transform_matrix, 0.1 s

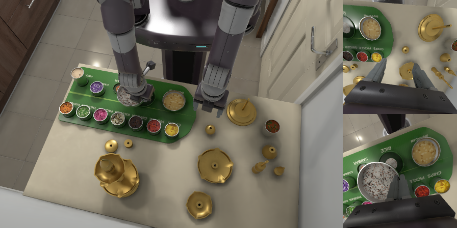R 302 -133 105, -19 5 -98, 28 96 0, 4. L 377 103 196, 0 1 -100, 25 97 1, 70. Base. Camera 754 23 1007, -40 -5 -92, -9 100 -1
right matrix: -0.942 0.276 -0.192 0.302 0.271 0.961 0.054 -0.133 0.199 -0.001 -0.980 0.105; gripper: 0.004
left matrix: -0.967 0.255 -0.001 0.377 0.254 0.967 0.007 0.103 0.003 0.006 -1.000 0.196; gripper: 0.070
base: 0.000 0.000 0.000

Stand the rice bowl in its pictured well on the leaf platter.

right matrix: -0.911 0.368 -0.187 0.288 0.361 0.930 0.071 -0.113 0.200 -0.003 -0.980 0.097; gripper: 0.000
left matrix: -0.967 0.255 -0.001 0.377 0.255 0.967 0.007 0.104 0.002 0.006 -1.000 0.196
